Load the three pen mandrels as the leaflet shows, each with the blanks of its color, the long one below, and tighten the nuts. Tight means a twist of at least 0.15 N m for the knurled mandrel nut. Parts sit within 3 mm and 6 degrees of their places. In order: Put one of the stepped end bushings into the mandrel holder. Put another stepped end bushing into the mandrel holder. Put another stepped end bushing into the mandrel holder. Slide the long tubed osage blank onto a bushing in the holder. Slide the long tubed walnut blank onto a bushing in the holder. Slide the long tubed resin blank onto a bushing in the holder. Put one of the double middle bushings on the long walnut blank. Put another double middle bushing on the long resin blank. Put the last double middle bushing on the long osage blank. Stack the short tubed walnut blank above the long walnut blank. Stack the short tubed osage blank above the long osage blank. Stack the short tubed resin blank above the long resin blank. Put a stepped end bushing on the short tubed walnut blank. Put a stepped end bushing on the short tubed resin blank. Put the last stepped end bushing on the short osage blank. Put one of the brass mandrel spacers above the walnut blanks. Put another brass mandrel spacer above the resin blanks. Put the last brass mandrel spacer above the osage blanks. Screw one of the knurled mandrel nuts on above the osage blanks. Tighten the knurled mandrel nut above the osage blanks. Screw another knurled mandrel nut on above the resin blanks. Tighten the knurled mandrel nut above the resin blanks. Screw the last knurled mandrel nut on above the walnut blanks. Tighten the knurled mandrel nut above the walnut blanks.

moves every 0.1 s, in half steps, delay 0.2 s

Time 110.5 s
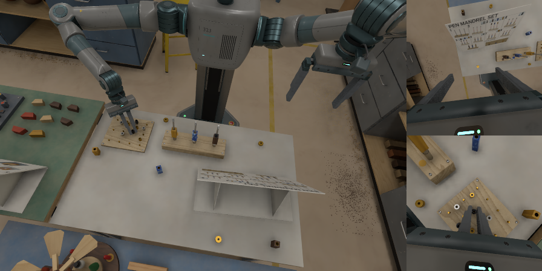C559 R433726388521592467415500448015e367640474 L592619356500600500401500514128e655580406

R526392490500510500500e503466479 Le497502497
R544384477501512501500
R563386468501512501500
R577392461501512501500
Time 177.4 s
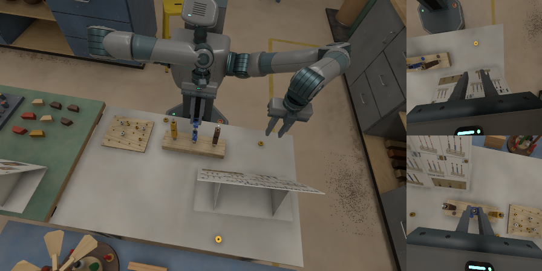C559 R507686375495592461401500512021e427621411 L581670357500600500599500486036e635626419

R498532504
R498524504
hold
R499506501
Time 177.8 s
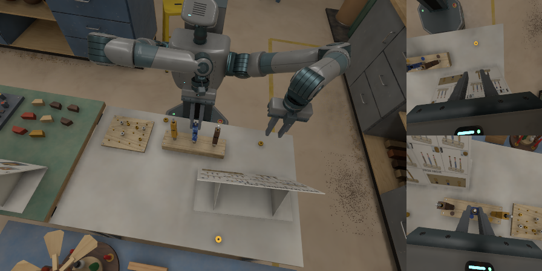C559 R507692375495592461401500512021e426624409 L581670358500600500599500486036e635626419

hold
hold
R499500501500500500515
hold
hold
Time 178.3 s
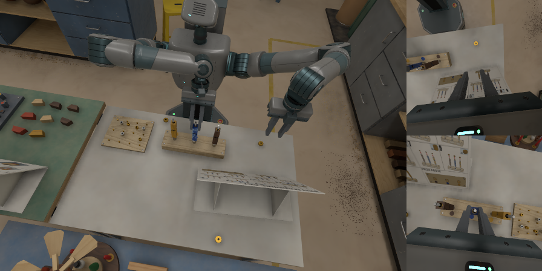C559 R507693375495592461401500512030e426624409 L581670358500600500599500486036e635626419

hold
R499492514
R502482536
R496470562500498500500
R484462584500494500500
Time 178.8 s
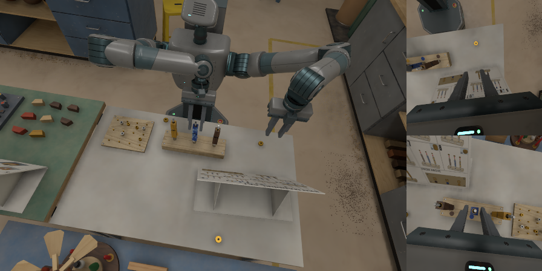C559 R508692376495592461401500512036e427624409 L581670357500600500599500486036e635626419

R455470585500488500500e444476539
R418486570500482500500e401500539
R386504550501476499500e366526539
R367514537501474499500
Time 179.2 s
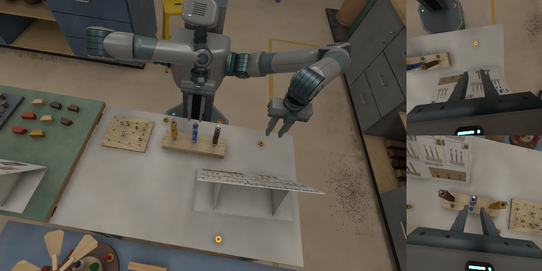C559 R503687389497592460400500507036e420620415 L582670358500600500599500486036e635626419

R362520531503472500500
R364522527501472501500
R364526522501472501500
R365532513501472501500
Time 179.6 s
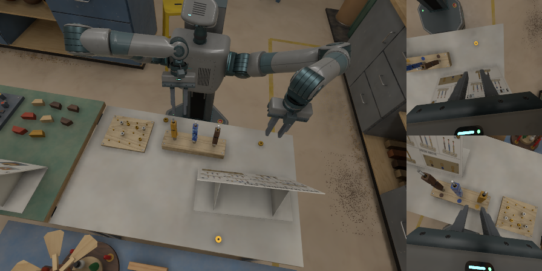C559 R484690393503592461400501494036e395628422 L581670357500600500599500486036e635626419

R365538505501470501500e355604581
R366544496501470501500e366608590
R369546488500470500500e379610596
R371550481500472500500
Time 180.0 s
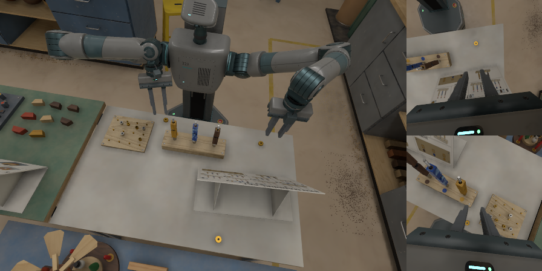C559 R460696394510592462403500476036e371644434 L581670358500600500599500486036e635626419

R374552475500472500500
R376554471499472501500
R378556471499474501500
R384554472499474501500
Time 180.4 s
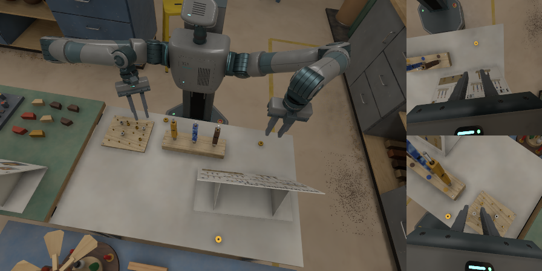C559 R440704390516592465408501460036e355661449 L581670358500600500599500486036e635626419

R401552478499478501500
R427548484499484501500
R457538490499490501500
R480524496
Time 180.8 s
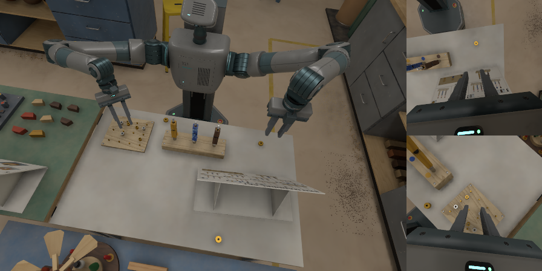C559 R425712386520592467414501450036e348673462 L581670358500600500599500486036e635626419

hold
R499502501
hold
hold
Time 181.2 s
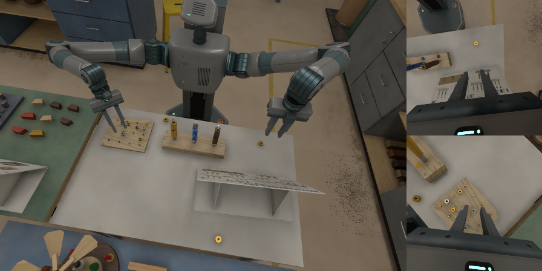C559 R421716385521592467415500447036e347675464 L581670358500600500599500486036e635626419

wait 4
R504496502
Re503490495
hold
R503498500
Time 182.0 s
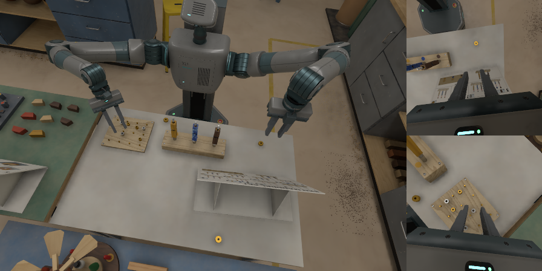C559 R421716385521592467415500447036e347675464 L581670358500600500599500486036e635626419

hold
hold
hold
R500516500500500500490
R500534500
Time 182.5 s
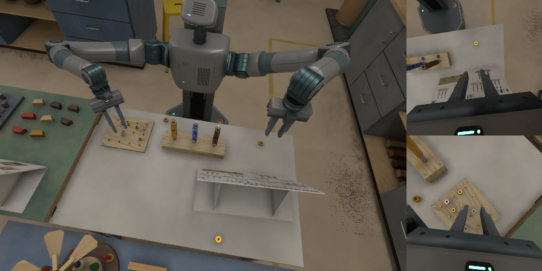C559 R422716385521592467415500447036e347674464 L581670358500600500599500486036e635626419

R499548501
R500550503
R500540503
R503530503
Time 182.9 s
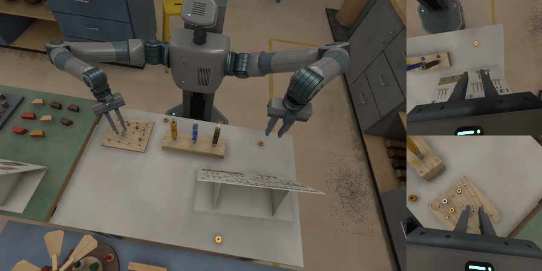C559 R421723385521592467415500447026e347677464 L581670358500600500599500486036e635626419

R501518501
R501508501
hold
hold
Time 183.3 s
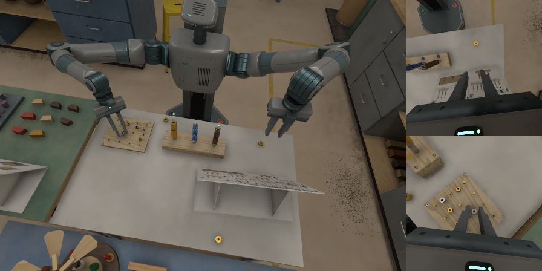C559 R421726385521592467415500447026e346679465 L581670358500600500599500486036e635626419

hold
R501498501500500500474
hold
hold
hold
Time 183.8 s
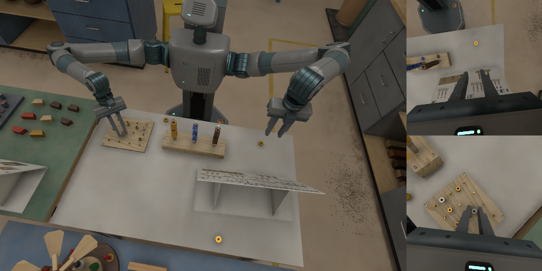C559 R421726385521592467415500447015e346679465 L581670358500600500599500486036e635626419

R500488503
R500470503e504480496
R507442502500502500500e508468488
R518414503500506500500
R545402506501510501500
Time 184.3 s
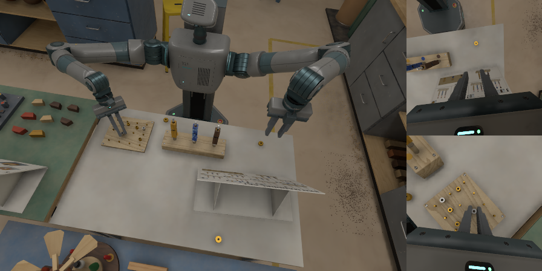C559 R421724385521592467415500447015e347677464 L581670358500600500599500486036e635626419

R577406512501512501500
R605422516501512501500
R622438520500510500500
R631448521500510500500e564422400
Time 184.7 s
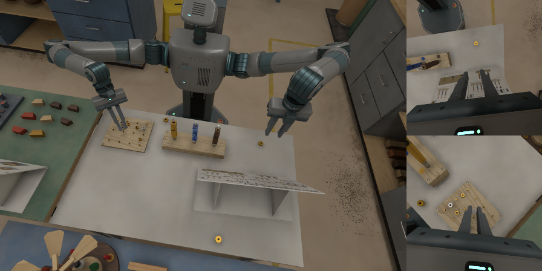C559 R431709386518592466412500453015e351668455 L581670358500600500599500486036e635626419

R633452521500510500500e573416401
R635454519500510500500e588410400
R636452518500510500500
R637454515499510499500
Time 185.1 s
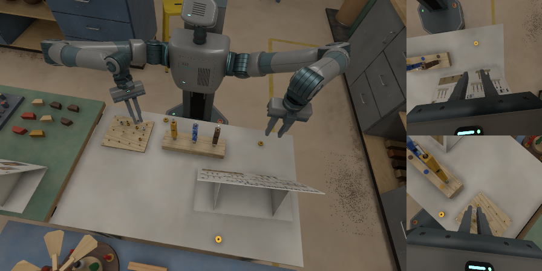C559 R449701389516592465410500457015e362654439 L581670358500600500599500486036e635626419

R635452511499512499500
R634452504499512499500
R635452495500512497500e630420430
R634452488501510499500e634424440
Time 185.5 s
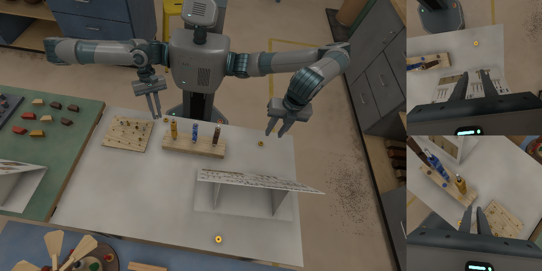C559 R471694391514592464407499463015e381640425 L581670358500600500599500486036e635626419

R633452481499510499500
R630452475499510499500
R631452472499510499500
R629452468499510499500
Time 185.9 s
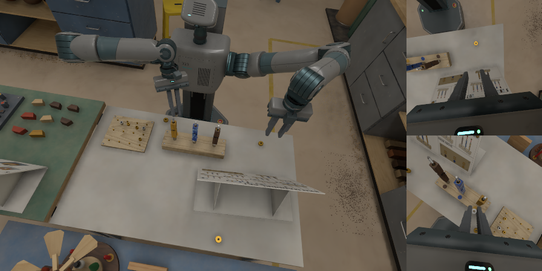C559 R495686388511592464405500469015e402628417 L581670358500600500599500486036e635626419

R631452467499510499500
R628454467497510500500
R624456468497510500500
R603464465497510500500
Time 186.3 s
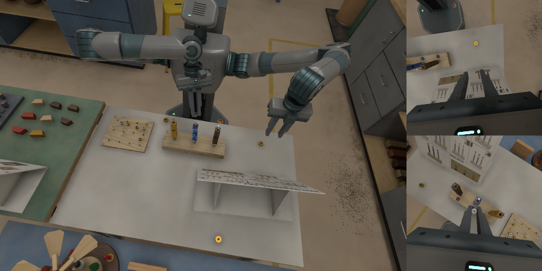C559 R513679383510593463403500474015e425621411 L581670357500600500599500486036e635626419

R573476462
R543490467
R518496478
hold
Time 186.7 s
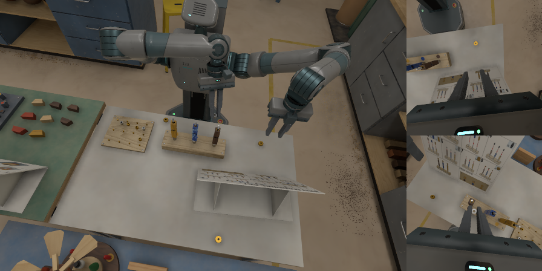C559 R529674378507592463402499479015e440619410 L582670358500600500599500486036e635626419

R500498500499500499500
hold
hold
hold
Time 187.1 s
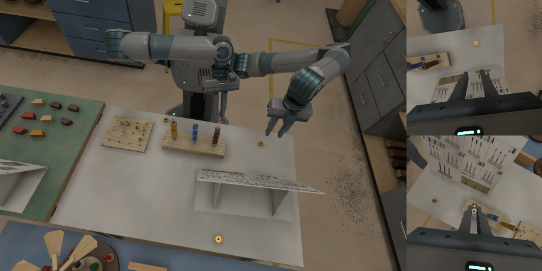C559 R531674376508592462402500479015e441620410 L581670358500600500599500486036e635626419

hold
hold
R497498503
R494498502
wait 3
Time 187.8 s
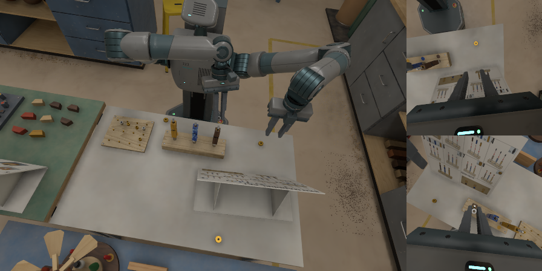C559 R531674376508592462402500479015e441620410 L581670358500600500599500486036e635626419

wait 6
R500498494
R502500485
R504502478
R504506478
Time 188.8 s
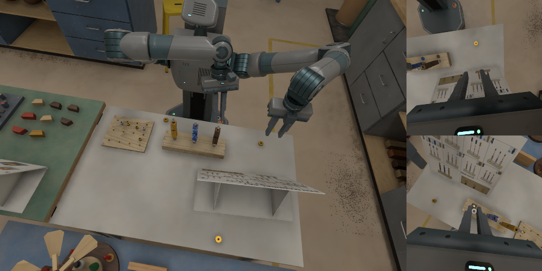C559 R531674374508592462402500479015e441620409 L581670358500600500599500486036e635626419

R502506485
R500508494
R499508501
R498508504
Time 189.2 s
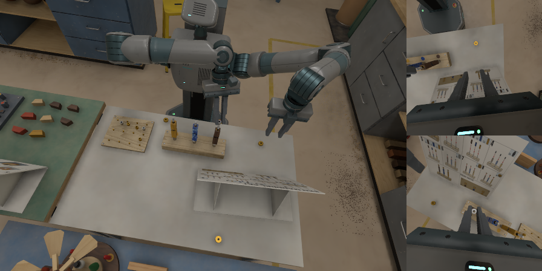C559 R531676371508592462402500479015e442621408 L581670357500600500599500486036e635626419

R497510503
R499514501
R499528501
R499542501
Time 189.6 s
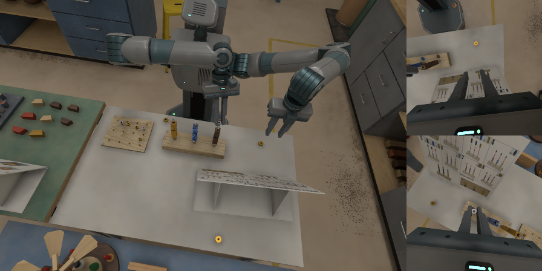C559 R531677372508592462402500479015e442622408 L581670358500600500599500486036e635626419

R499550501
R498542504e498514489
R498530504e499510493
R497522505e498508494
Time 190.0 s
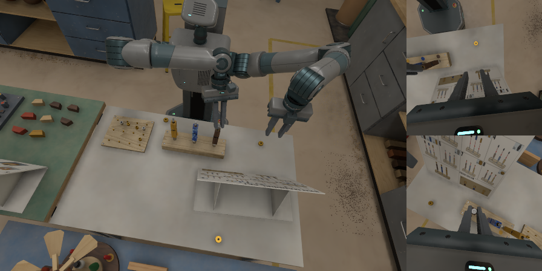C559 R531684371508592462402500479015e442624406 L581670357500600500599500486036e635626419

hold
R498508504
hold
hold
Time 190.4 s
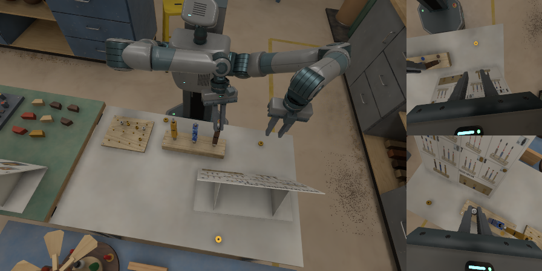C559 R531687371508592462402500479015e441625405 L581670357500600500599500486036e635626419

R498500504500500500515
R498500504500500500512
hold
hold
R497496505
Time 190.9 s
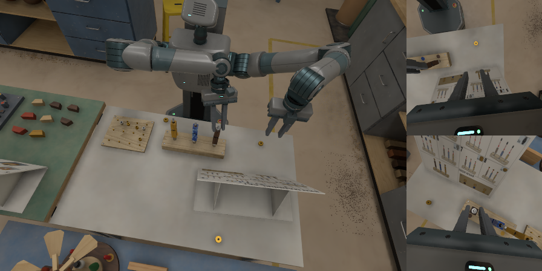C559 R531687372508592462402500479027e441625405 L581670358500600500599500486036e635626419

R493488528
R484480554
R457482578500494500500
R428490588500488500500
R397508580501480499500
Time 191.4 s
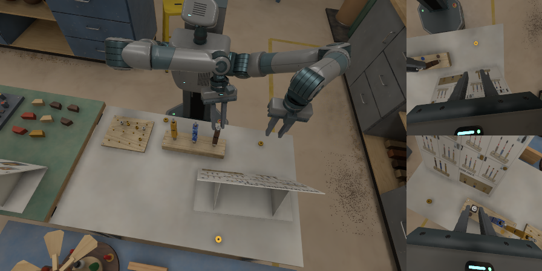C559 R529685378508592462402500479027e439623407 L581670357500600500599500486036e635626419

R377522569501476499500
R366534560503474500500
R361538557501472501500e344550532
R359538555501470501500e342558541
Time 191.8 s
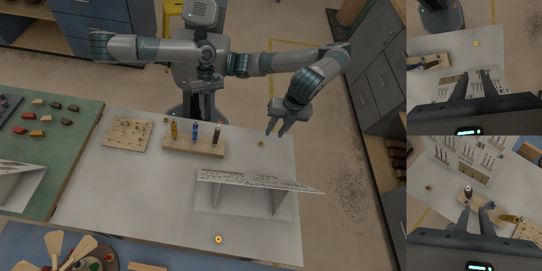C559 R512687389513592463405500468027e418625411 L581670358500600500599500486036e635626419

R361538554501470501500e340566551
R358538551501470501500e338578561
R356540545501472501500e340590573
R353538537501472501500e342600587
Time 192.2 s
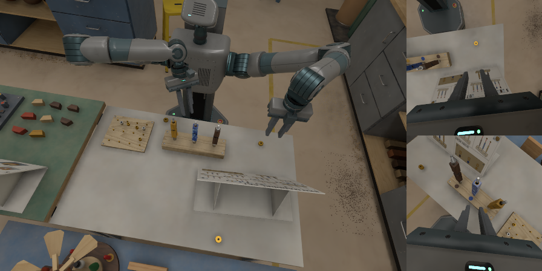C559 R493693396518592465411500455027e393634418 L581670358500600500599500486036e635626419

R352538529501472501500e348608600
R353538521501470501500e357614613
R353540515501470501500e372614624
R352540508501472501500e389608634
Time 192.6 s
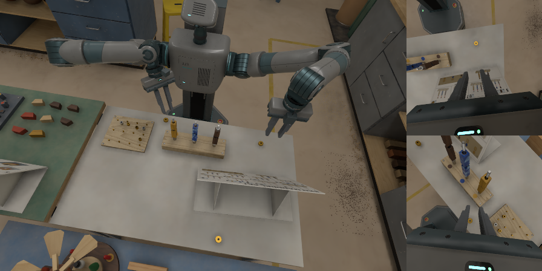C559 R467699402524592469420500439027e368651433 L581670358500600500599500486036e635626419

R354538504501472501500
R354536501501472501500
R353538500500472500500
R357538498499472501500
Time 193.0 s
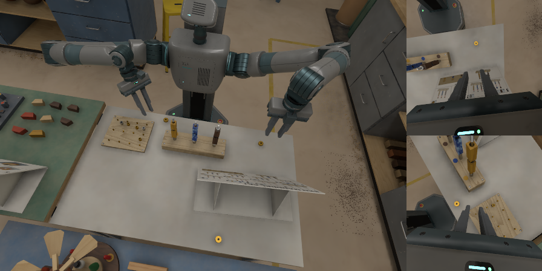C559 R444706402529592473431501427027e351668455 L581670358500600500599500486036e635626419

R365538499499474501500
R394540501500480503500
R423538501500486503500
R459528502
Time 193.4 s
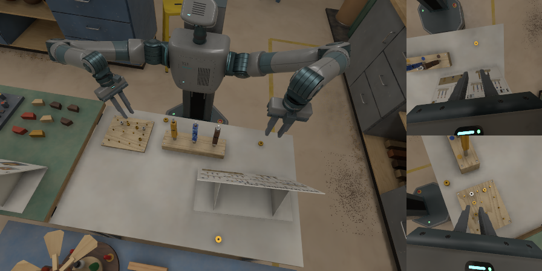C559 R422712402533592478442501418027e344679474 L581670358500600500599500486036e635626419

R482516500
hold
hold
hold
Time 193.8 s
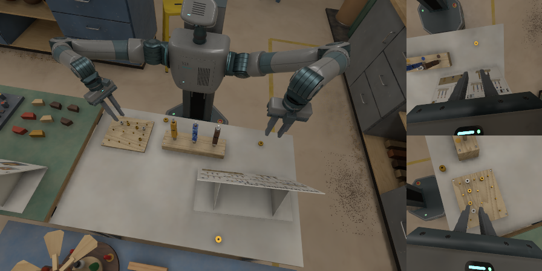C559 R417716401533592479445500416027e344681478 L581670358500600500599500486036e635626419

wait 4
R504498502
R506498500
hold
hold
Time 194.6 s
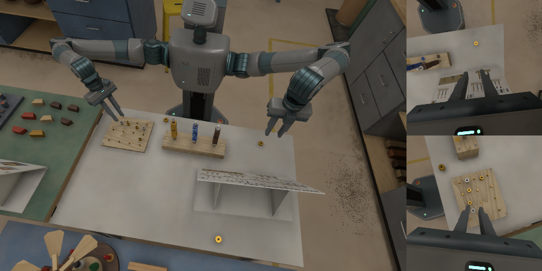C559 R417716401533592479445500416027e344681477 L581670358500600500599500486036e635626419

hold
hold
R501516501
R501532501
R500548503
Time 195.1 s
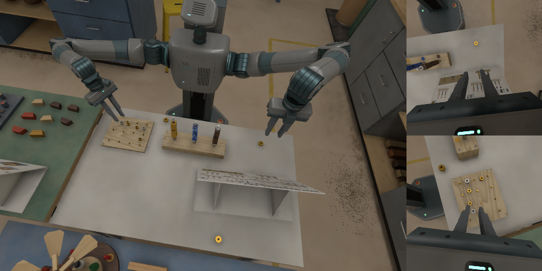C559 R418717401533592479445500416027e344681477 L581670358500600500599500486036e635626419

R500548503
R500542503
R501530501
R501518501
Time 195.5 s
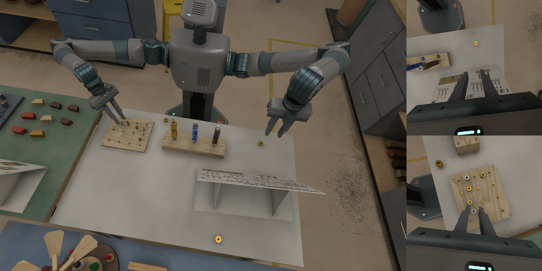C559 R417725401533592479445500416027e343683479 L581670358500600500599500486036e635626419

hold
hold
hold
hold
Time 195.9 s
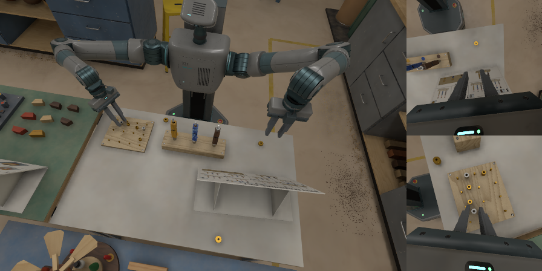C559 R417726401533592479445500416027e343684480 L581670358500600500599500486036e635626419

R501498501500498500474
hold
hold
R501498501500500500500
R501488501
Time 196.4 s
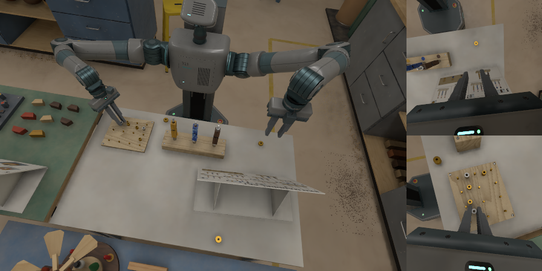C559 R417726401533592479446500416014e343684479 L581670358500600500599500486036e635626419

R501468501500502500500e502486493
R507438499500508500500e502476485
R520406496500518500500
R543390488500524500500
R572390484500530500500
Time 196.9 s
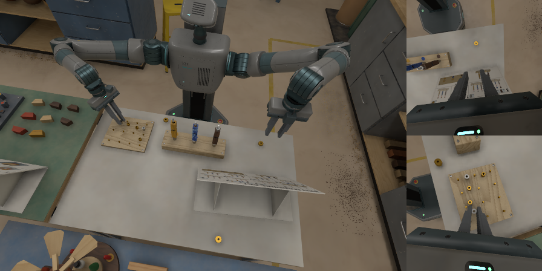C559 R418719401532592478443500418014e344681478 L581670358500600500599500486036e635626419

R599402479500530500500
R616412477500530500500
R625420475500530500500e559410370
R629422474500530500500e571400373
